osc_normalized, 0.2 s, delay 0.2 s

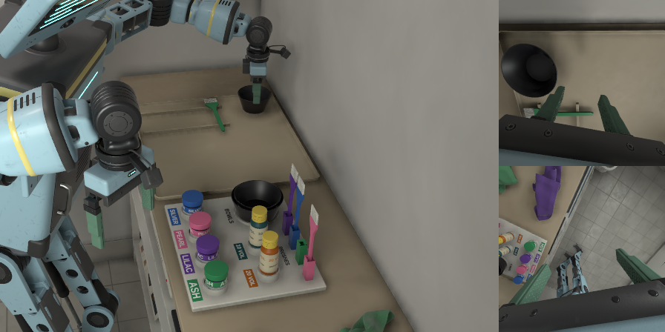R 340 -439 441, 0 0 -100, -42 -91 0, 110. L 428 589 116, 1 0 -100, 18 -98 1, 57. Base. Camera 644 -1296 1194, -10 81 -58, 99 15 4

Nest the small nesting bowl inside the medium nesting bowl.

[0.000, 0.000, 0.000, 0.000, 0.000, 0.000, -1.00, -0.041, 0.254, -0.017, 0.012, 0.003, 0.036, -0.04, 0.000, 0.000, 0.000]
